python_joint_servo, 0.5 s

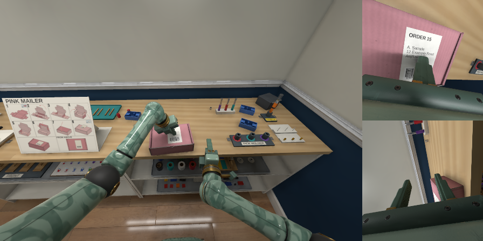R joints 14 27 -56 115 99 82 -36, 472 -142 117, 98 -13 -15, -15 -2 -99, 50. L joints 49 -1 -29 69 64 -103 70, 587 22 84, 21 -36 -91, 8 -92 38, 0. Torso joints 350. Base. Head -2 43. Camera 145 -3 592, 73 -3 -68, -3 -100 0
right.servo_j([0.246, 0.466, -0.982, 2.007, 1.731, 1.430, -0.621])
right.gripper.move(0.050)
left.servo_j([0.851, -0.010, -0.512, 1.205, 1.120, -1.796, 1.214])
left.gripper.move(0.000)
torso.move(0.350)
base.move(0.000, 0.000, 0.000)
head.move(-0.035, 0.752)

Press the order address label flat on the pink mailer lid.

left.servo_j([0.669, 0.132, -0.456, 1.706, 1.185, -1.944, 1.388])
left.gripper.move(0.018)
head.move(-0.032, 0.752)
